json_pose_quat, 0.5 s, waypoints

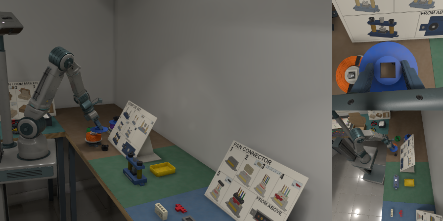R 431 212 998, 48 10 -87, 20 -98 0, 49. Camera 164 -1706 1670, 33 90 -28, 94 -33 5
{"arm": {"position": [0.431, 0.212, 0.998], "rotation": [0.024, -0.962, -0.098, -0.252], "gripper": 0.049}}

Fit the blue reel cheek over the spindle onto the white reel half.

{"arm": {"position": [0.408, 0.296, 0.988], "rotation": [0.032, -0.960, -0.120, -0.252], "gripper": 0.038}}
